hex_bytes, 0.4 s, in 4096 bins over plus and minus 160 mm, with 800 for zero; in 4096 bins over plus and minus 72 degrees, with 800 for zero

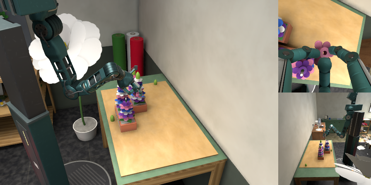R -19 714 1071, 55 84 4, 8 0 -100, 23, tips 0 -19 142, 16 9 156, 19 -11 99. Base. Camera 1731, -1 55 84, 100 1 0

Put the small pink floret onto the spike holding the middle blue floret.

5407436D37D280C864F1D800800800800800800800800800800800800
